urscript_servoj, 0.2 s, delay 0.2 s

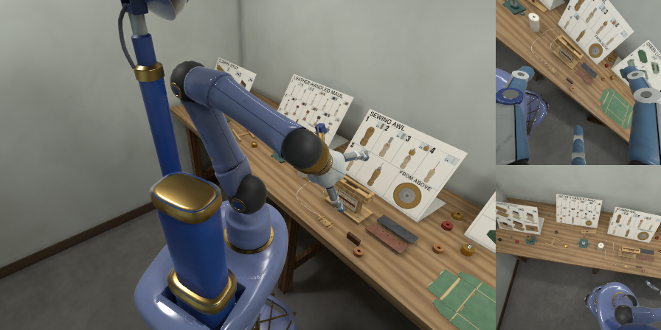R joints 86 -29 -19 133 38 79 -13, 151 -217 1183, 71 -14 -69, -16 -99 4, 142, tips 0 -80 147, 70 40 147, -70 40 147. Torso joints 534. Base. Camera -457 -343 1659, 67 44 -60, 53 -85 -3
servoj([1.5086, -0.5124, -0.3314, 2.3186, 0.6551, 1.3856, -0.2304])
rq_move(0)
set_thumb([0.000, -0.080, 0.147])
set_index([0.070, 0.040, 0.147])
set_middle([-0.070, 0.040, 0.147])
set_torso([0.534])
set_base([0.000, 0.000, 0.0000])

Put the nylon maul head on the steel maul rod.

servoj([1.3725, -0.5011, -0.0441, 2.2953, 0.5950, 1.2887, -0.1517])
rq_move(56)
set_thumb([0.000, -0.065, 0.147])
set_index([0.053, 0.030, 0.147])
set_middle([-0.053, 0.030, 0.147])
